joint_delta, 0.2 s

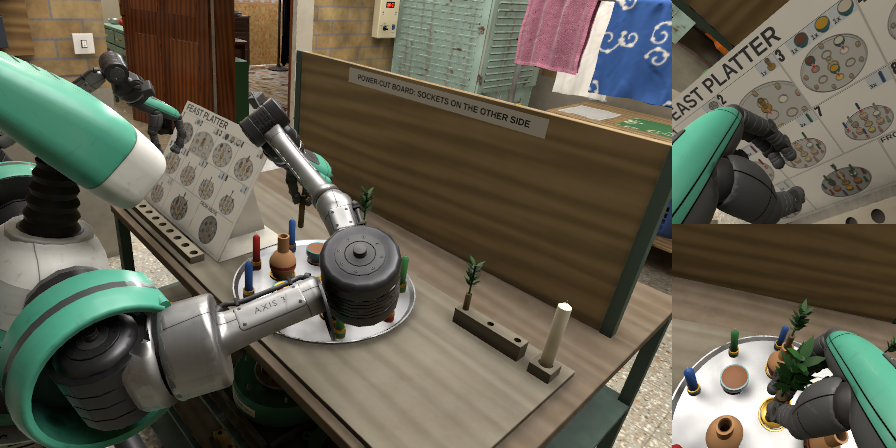R joints 119 26 -76 105 -111 92 -80, 533 32 223, 10 34 -93, 96 -29 0, 5, tips 16 36 125, 24 55 125, 6 57 126, -10 41 60, -21 40 54. L joints 116 96 -69 111 87 -88 20, 449 459 210, -1 1 -100, -99 -12 1, 25, tips 15 -27 124, 23 -67 126, 7 -67 125, -10 -40 66, -22 -39 60. Torso joints 154. Base. Camera -29 -672 620, 61 65 -45, 75 -65 7

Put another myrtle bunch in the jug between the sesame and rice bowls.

R509434495455495500512495t499505499i500499499m500495498r500500500l501500501 L500500500500500500501501t500500500i500500500m500500500r500500500l500500500 B500500500
